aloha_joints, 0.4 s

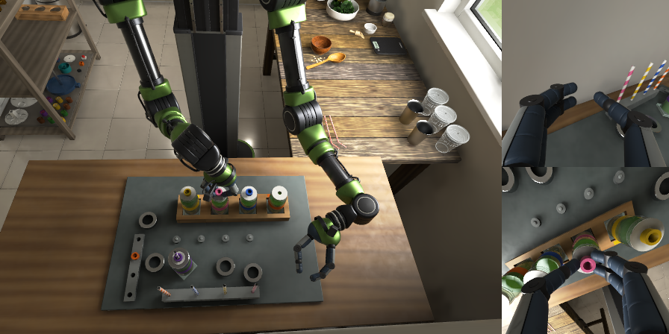R joints -27 20 107 25 -97 147, 515 47 1017, -2 -4 -100, -34 -94 5, 16, tips 0 -16 145, 12 17 147, -12 18 147. L joints 24 30 61 81 -95 8, 753 283 1021, 85 -49 -21, -50 -87 0, 24, tips 0 21 146, 12 -20 147, -12 -20 147. Torso joints 663. Base. Camera 890 77 1808, -50 7 -86, 4 100 6
[0.420, 0.529, 1.065, 1.409, -1.651, 0.147, 0.19, 0.000, 0.021, 0.146, 0.012, -0.020, 0.147, -0.012, -0.020, 0.147, -0.469, 0.357, 1.865, 0.436, -1.700, 2.563, 0.13, 0.000, -0.016, 0.145, 0.012, 0.017, 0.147, -0.012, 0.018, 0.147, 0.663, 0.000, 0.000, 0.000]

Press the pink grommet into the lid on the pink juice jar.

[0.420, 0.528, 1.066, 1.409, -1.652, 0.148, 0.19, 0.000, 0.021, 0.146, 0.012, -0.020, 0.147, -0.012, -0.020, 0.147, -0.455, 0.355, 1.909, 0.470, -1.702, 2.572, 0.14, 0.000, -0.019, 0.146, 0.012, 0.017, 0.147, -0.012, 0.014, 0.147, 0.664, 0.000, 0.000, 0.000]
